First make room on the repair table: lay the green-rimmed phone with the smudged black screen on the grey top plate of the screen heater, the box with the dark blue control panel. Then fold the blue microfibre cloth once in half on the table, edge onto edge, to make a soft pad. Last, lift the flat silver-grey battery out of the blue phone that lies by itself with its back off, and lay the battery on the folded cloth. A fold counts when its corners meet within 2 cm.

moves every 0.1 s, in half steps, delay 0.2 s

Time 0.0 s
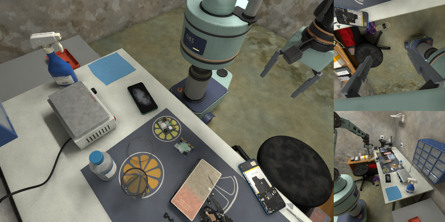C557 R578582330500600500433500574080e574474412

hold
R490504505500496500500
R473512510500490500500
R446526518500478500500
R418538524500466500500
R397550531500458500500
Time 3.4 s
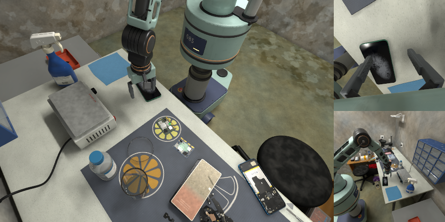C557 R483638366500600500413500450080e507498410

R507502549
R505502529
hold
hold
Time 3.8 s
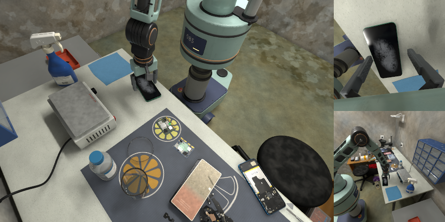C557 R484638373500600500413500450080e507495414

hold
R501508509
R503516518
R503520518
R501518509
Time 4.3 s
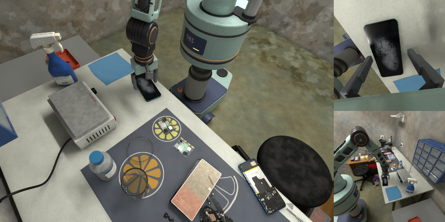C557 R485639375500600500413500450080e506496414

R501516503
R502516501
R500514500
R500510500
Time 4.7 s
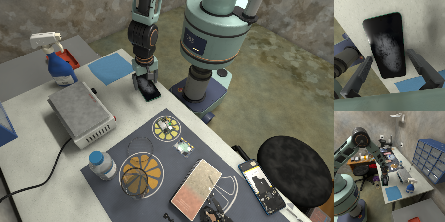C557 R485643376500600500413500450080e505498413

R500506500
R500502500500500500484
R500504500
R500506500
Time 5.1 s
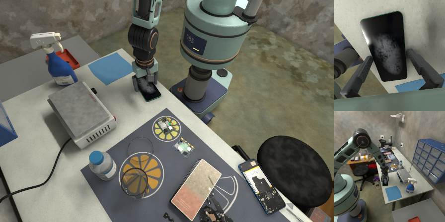C557 R485644376500600500413500450080e505499412

hold
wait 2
R499486497
R494464494500498500500
R477432482500496500500
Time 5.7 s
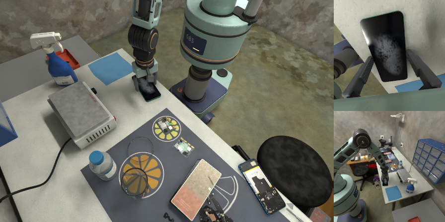C557 R485645376500600500413500450072e505499412

R458410467500494500500
R441398455500494500500
R434396446500492500500
R424408437500492500500
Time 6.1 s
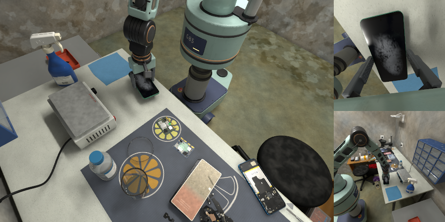C557 R480633372500600500415500448072e506493418

R413428431500490500500
R404458422500488500500
R397480417498488499500
R394494414498488499500
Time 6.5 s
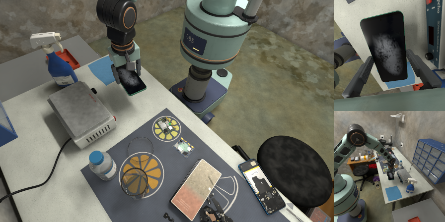C557 R466618361500600501418501443072e502495419

R394500414499488502500
R399500418499488502500
R404502420499488502500
R419512433
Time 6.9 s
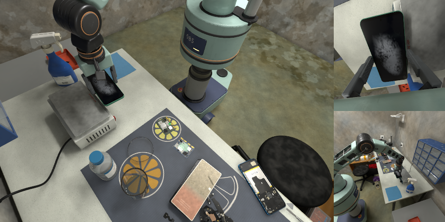C557 R448617346501600501422501437072e494512412

R439528450497494501500
R466534470
R484530486
R495516496
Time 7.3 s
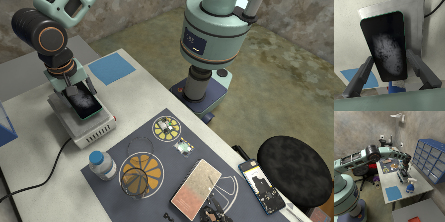C557 R434620335501600500425501433072e490532405

R498506499499500502510
hold
hold
R502498501
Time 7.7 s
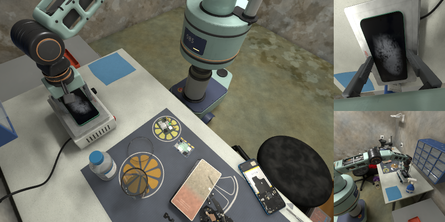C557 R433623334500600500426500433077e490534404

hold
R502498501
hold
hold
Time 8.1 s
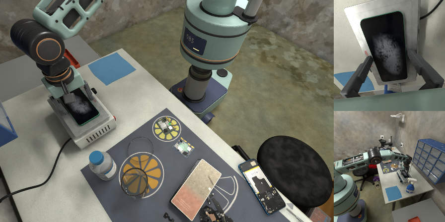C557 R433623334500600500426500433080e490534404

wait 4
R499480502
R503464505500504500496
R520456528500518500500
R541464554500538500490
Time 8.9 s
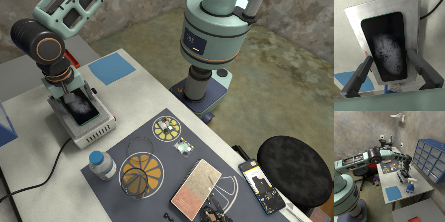C557 R433621334500600500426500433080e490532404

R561480582500556500500
R573492596500566500493
R577504606501572498500
R573508611501574498493
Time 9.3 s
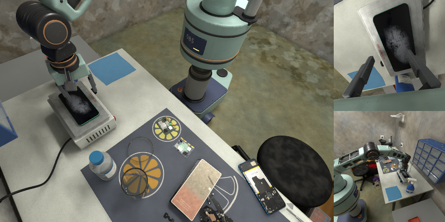C557 R440616344499600499412499453066e494512412

R556514616501574498500e542422533
R536520619501574498493e532440532
R508528621501570498500e511462531
R483534621501564498494
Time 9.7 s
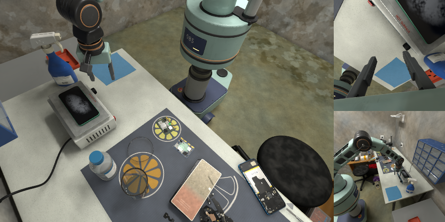C557 R452618363500600499400500496053e501496419

R465538619503558499500
R455540616502556501494
R451540615502554501500
R450538612500554500494
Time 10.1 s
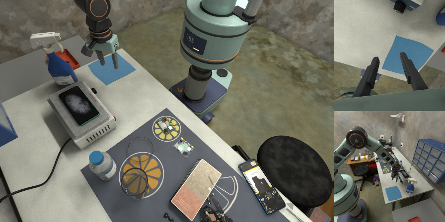C557 R449624384500600500406500534040e499494425

R452538606500550500500
R456534599500548500500
R465526579500538500500
R475518557500526500500
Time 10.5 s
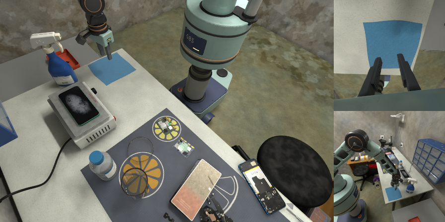C557 R440631404500600500422500563032e492497431

R486510529500514500500
R496504513500506500497
R501500503500502500497
hold
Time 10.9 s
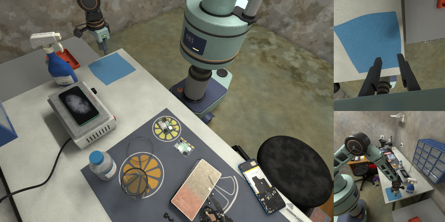C557 R436634413500600500433500574032e489499433

R499498502500500500497
R499498502500500500497
R499498502
hold
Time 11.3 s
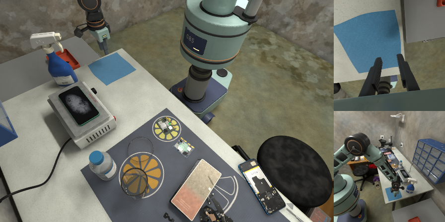C557 R436634413500600500433500574029e490499434

hold
R501500496
hold
hold
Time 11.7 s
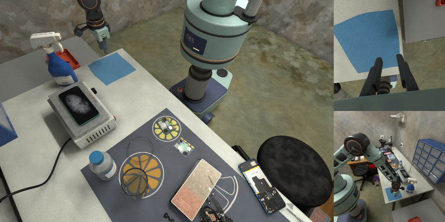C557 R436634414500600500433500575029e490499434

hold
hold
R499514497500500500492
R497530497500500500479
R498550493
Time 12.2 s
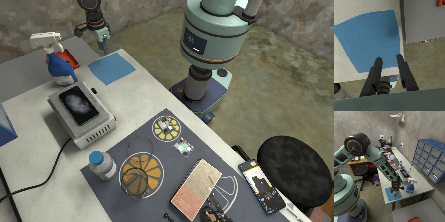C557 R436634413500600500433500574029e489499434

R498560493500500500472
R498558493
R497552495
R499540497
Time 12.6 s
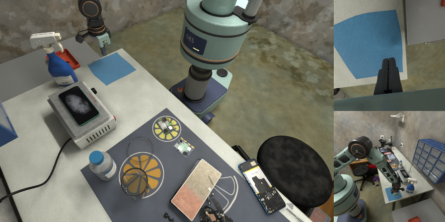C557 R436643412501600500433500574000e485506431

R501528498
R498514499
R499504502
R497500509
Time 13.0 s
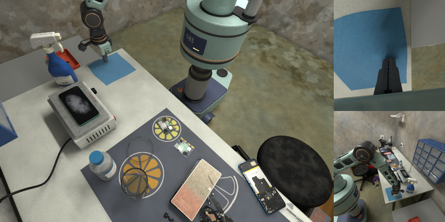C557 R435650411501600500433500574000e483511430

R492502518
R486500529
R483500532
R485500533
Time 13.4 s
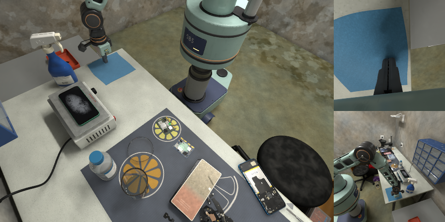C557 R434650414500600500433500574000e482511432

R489500528
R494500519
hold
hold
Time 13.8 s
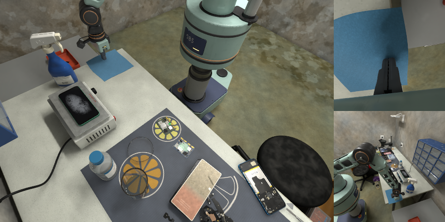C557 R432650418500600500433500574000e481511435

R499500497
R501500498
hold
hold
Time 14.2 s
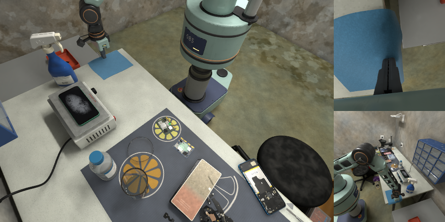C557 R431650419500600500433500574000e481511436

hold
R500486500
R501474503497500497512
R494468506485500487500
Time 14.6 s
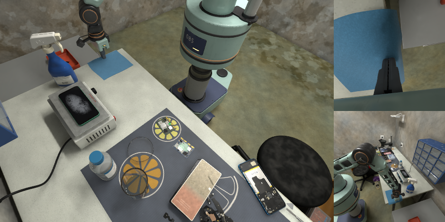C557 R432650419500600500433500574000e481511435

R490472511471500473525
R484474518458502463500
R483472520449502456539
R483470520446500453500
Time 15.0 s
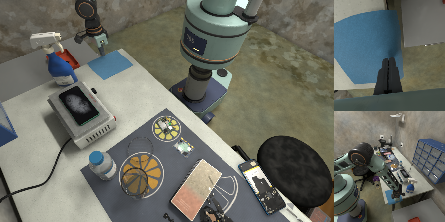C557 R431645420510599490433514573005e476511450

R481468519446500453511
R484474516449500456500
R490480511456500462500
R497498503469500473500
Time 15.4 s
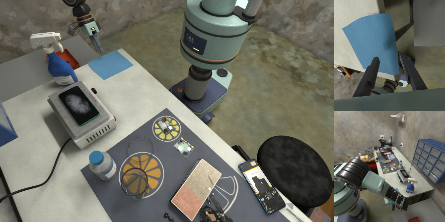C557 R428641423536585461443553563050e468525471

R503514497
R506518494
hold
hold
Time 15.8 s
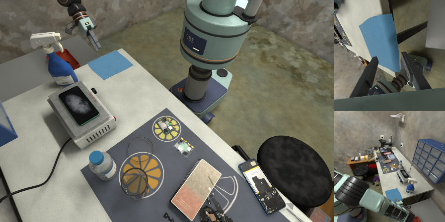C557 R427641424548571448452570553050e465536477

hold
R504506495
R509514491
R514522484
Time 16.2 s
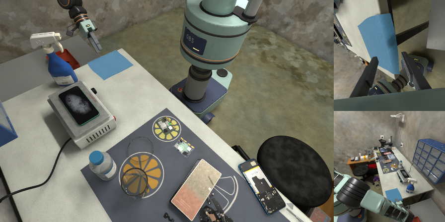C557 R427642423548571448453571553050e465536477

R516524482
R518526483
R518524483
R513518485
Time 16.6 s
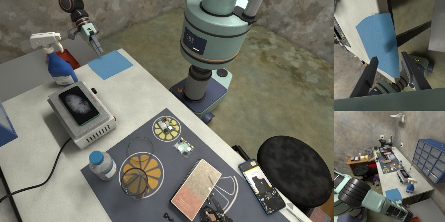C557 R430645421548571448453571553050e465537475

R510510489
R506500494
R504494495
R501488498
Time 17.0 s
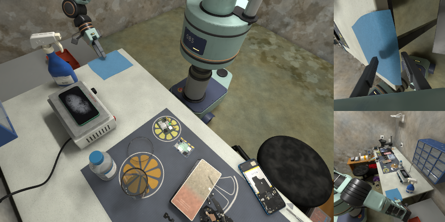C557 R432648418548571448453571553050e465538474

R500486500
R499482504
R499482504500500500487
R497482503
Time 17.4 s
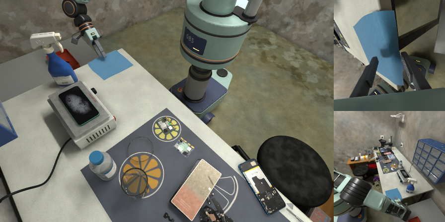C557 R432647418548571448453571553050e465537475

R497484501500500500473
R499492502
R499500502500500500463
R499508502
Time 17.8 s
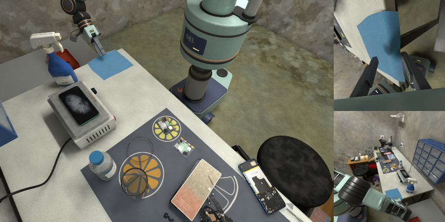C557 R432644418547571448453571553029e466535475

R499510502500500500494
R500508500
R500508500
R500508500
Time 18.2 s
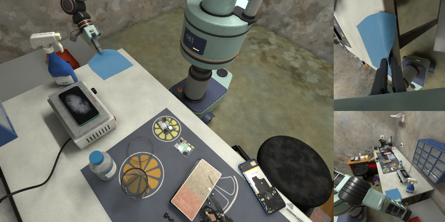C557 R432645419548571448453571553002e465536475

hold
R502504501
hold
hold
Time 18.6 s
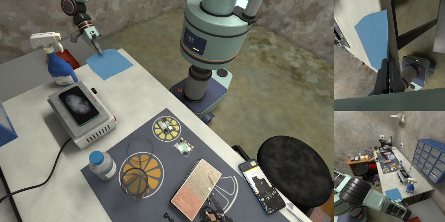C557 R431646419548571448453571553002e465537475

hold
R503494497501500503500
R506488494506500506500
R509478491511500512500
